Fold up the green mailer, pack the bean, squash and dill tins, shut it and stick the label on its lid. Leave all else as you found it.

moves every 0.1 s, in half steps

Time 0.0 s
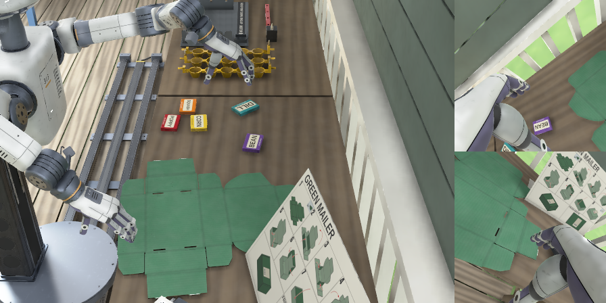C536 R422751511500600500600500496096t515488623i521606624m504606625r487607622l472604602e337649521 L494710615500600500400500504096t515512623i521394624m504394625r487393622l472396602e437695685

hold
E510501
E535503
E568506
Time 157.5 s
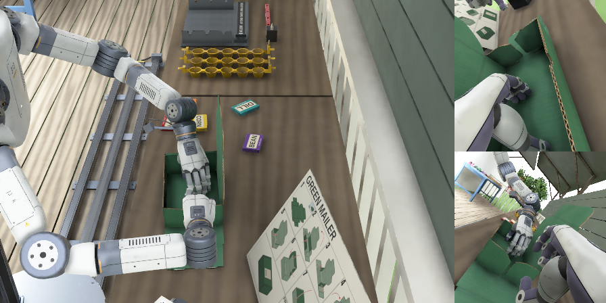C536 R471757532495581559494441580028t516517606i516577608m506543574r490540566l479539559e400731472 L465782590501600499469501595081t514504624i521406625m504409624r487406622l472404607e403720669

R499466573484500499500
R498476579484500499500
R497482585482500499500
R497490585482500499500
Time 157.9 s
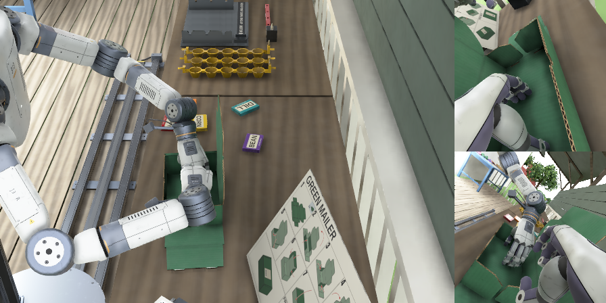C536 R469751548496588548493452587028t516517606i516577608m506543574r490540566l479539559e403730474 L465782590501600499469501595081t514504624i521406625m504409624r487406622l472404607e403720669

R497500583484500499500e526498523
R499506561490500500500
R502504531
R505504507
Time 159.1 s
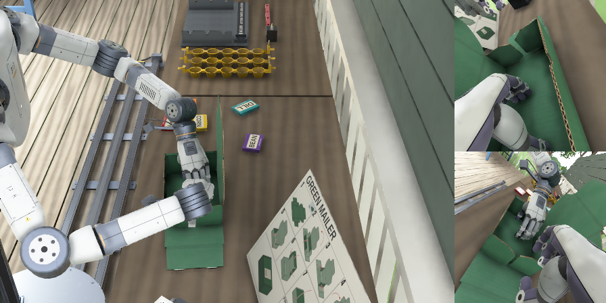C536 R471759536499597526500474597028t516517606i516577608m506543574r490540566l479539559e401725467 L465782590501600499469501595081t514504624i521406625m504408624r487406622l472404607e403720669

R525570409481536503500
R523572419483534503500e471488472
R516578444487524502500
R509578471494512501500
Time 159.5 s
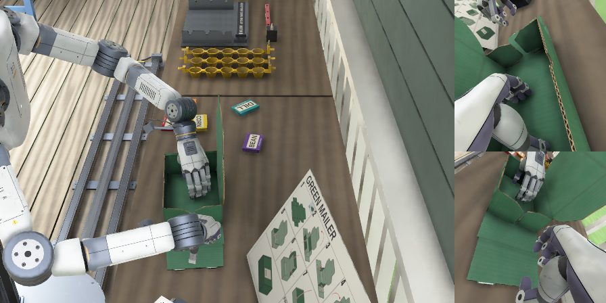C536 R474773518502599513524486596028t516517606i516577608m506543574r490540566l479539559e395723462 L465782590501600499469501595081t514504624i521406625m504408624r487406622l472404607e403720669

R508552491
R506520499
hold
hold
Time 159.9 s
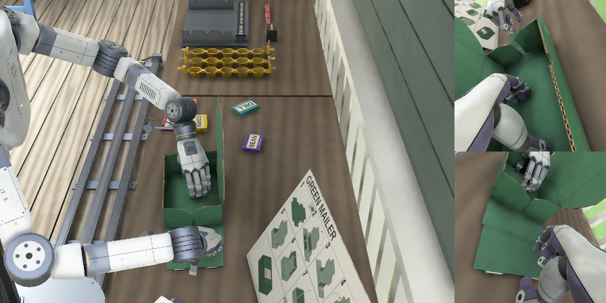C536 R475781515503599512527488596028t516517606i516577608m506543574r490540566l479539559e394725463 L465782590501600499469501595081t514504624i521406625m504408624r487406622l472404607e403720669

hold
hold
hold
R504502501
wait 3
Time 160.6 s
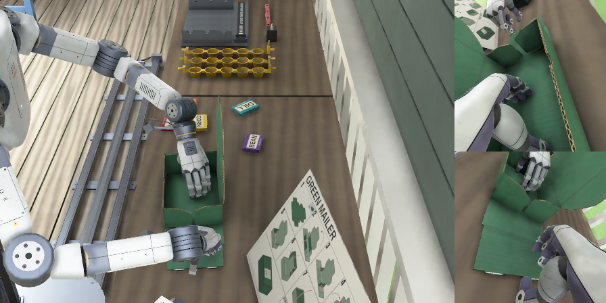C536 R475781515503599512527488596028t516517606i516577608m506543574r490540566l479539559e394725463 L465782590501600499469501595081t514504624i521406625m504408624r487406622l472404607e403720669

R504520501
R504534503500502500500
R503534505
R505524505
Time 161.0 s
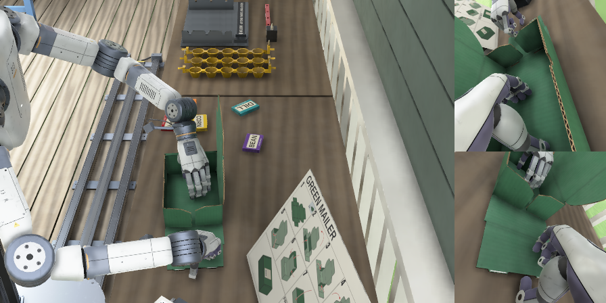C536 R475785516503599512527488595028t516517606i516577608m506543574r490540566l479539559e394727464 L465782590501600499469501595081t514504624i521406625m504408624r487406622l472404607e403720669

R504514509
R504508513
R503506515504500501500
R504506513508500501500
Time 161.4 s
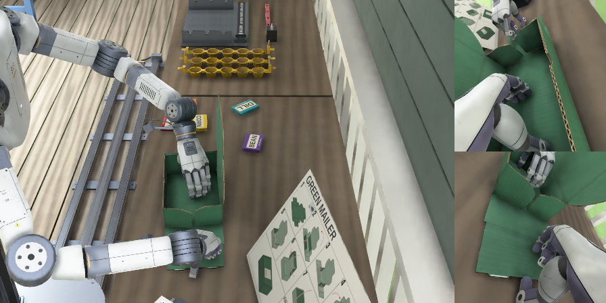C536 R475786518504599512528487595029t516517607i516577608m506543574r490540566l479539559e394728465 L465782590501600499469501595081t514504624i521406625m504408624r487406622l472404607e403720669

R502504511512500502500
R502504509516500503500
R503502507516500503500
R503498507516500503500
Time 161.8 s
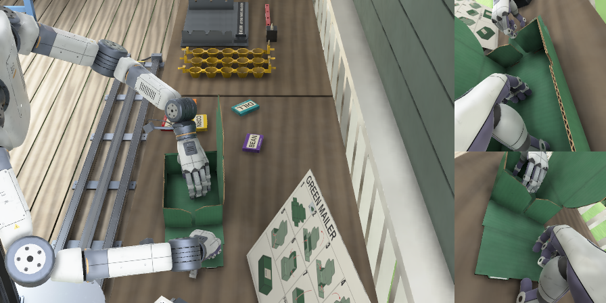C536 R475785518503598521528479594030t515515607i516577608m506543574r490540566l479539559e393729466 L465782590501600499469501595081t514504624i520406625m504409624r487406622l472404607e403720669

R502494509518496501500t502502499
R502490509522492500500
R500482510527486499500t503503499
R498476512531480498500
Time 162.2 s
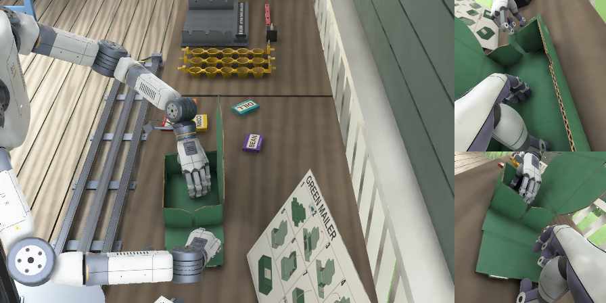C536 R474782518502594535522466591030t515515607i516577608m506543574r490540566l479539559e394731468 L465782590501600499469501595081t514504624i521407625m504409624r487406622l472404607e403720669

R497474514535474496500t503504499
R497476516533474496500t503504498
R499484516523484496500
Rt502504499
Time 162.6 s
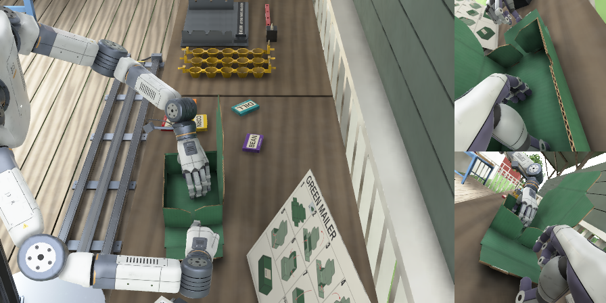C536 R473776519499585553507447585028t516517607i516577608m506543574r490540566l479539559e398732472 L465782590501600499469501595081t514505624i521407625m504409624r487406622l472404607e403720669

Rt502503499
hold
R501506514504498501500
R499494518514492499500
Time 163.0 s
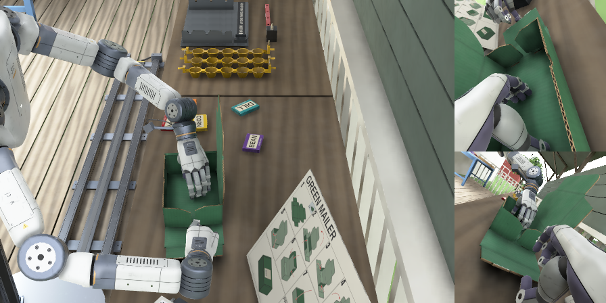C536 R473775519499584554506446584027t516519606i516577608m506543574r490540566l479539559e398732472 L465782590501600499469501595081t514505624i521407625m504409624r487406622l472404607e403720669

R498482522525486496500t502501500
R497472528527484495500t502500500
R496466532525486496500t502499500
R497460536518492499500
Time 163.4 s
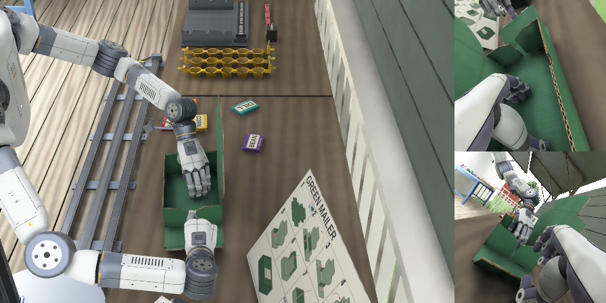C536 R472768524496574567496433574026t517519606i516577608m506543574r490540566l479539559e401734476 L465782590501600499469501595081t514504624i521407625m504409624r487406622l472404607e403720669

R501456537512496500500t500498501
R501454541t499498501e493498493
R502456545t498498501
R500458553496500501500
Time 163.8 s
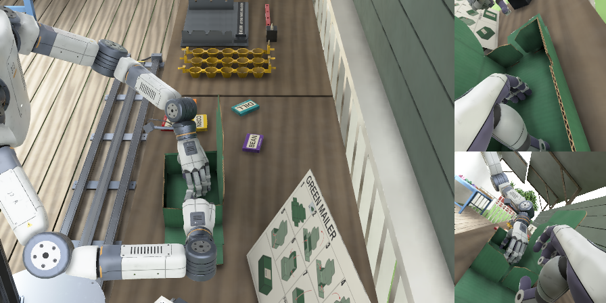C536 R471758533495571571495429571028t517517607i516577608m506543574r490540566l479539559e399734475 L465782590501600499469501595081t514504624i521406625m504409624r487406622l472404607e403720669

R499462559492502501500t499500500
R498468565490502500500
R498476569488500500500
R497484573486500499500
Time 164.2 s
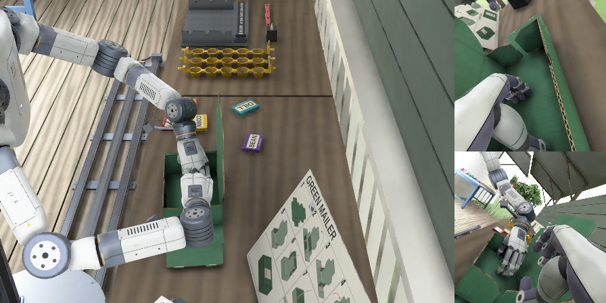C536 R469751546495576565495435576029t516517607i516577608m506543574r490540566l479539559e400734475 L465782590501600499469501595081t514504624i521406625m504409624r487406622l472404607e403720669

R498492569482500499500
R499500563482500499500
R502504553482500499500e521492508
R504506531e514492503
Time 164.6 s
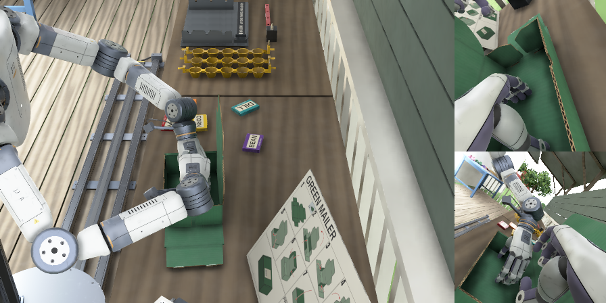C536 R468750559496584554494446584028t516517607i516577608m506543574r490540566l479539559e403733478 L465782590501600499469501595081t514504624i521406625m504409624r487406622l472404607e403720669

hold
hold
hold
R506504501
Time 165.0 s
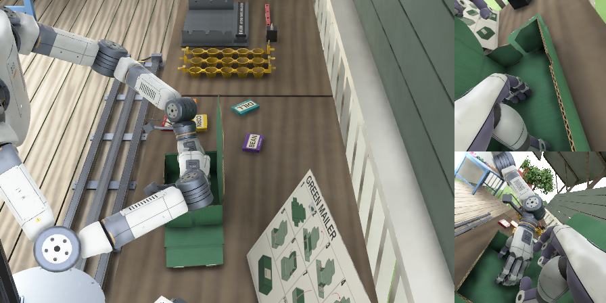C536 R468750560497585553494447584028t516517607i516577608m506543574r490540566l479539559e404733477 L465782590501600499469501595081t514504624i521406625m504409624r487406622l472404607e403720669

R507506493498500502500
R510514457488500500500
R514526415478500500500
R515534395479504502500
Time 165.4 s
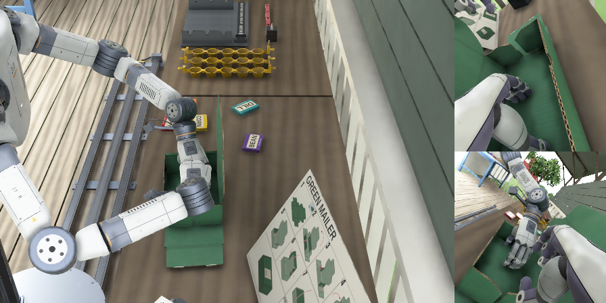C536 R469753548497590544494456589028t516517607i516577608m506543574r490540566l479539559e403730473 L465782590501600499469501595081t514504624i521406625m504409624r487406622l472404607e403720669

R517540393485508503500
R519548396497514506500
R521556398505518507500
R520562402511522508500
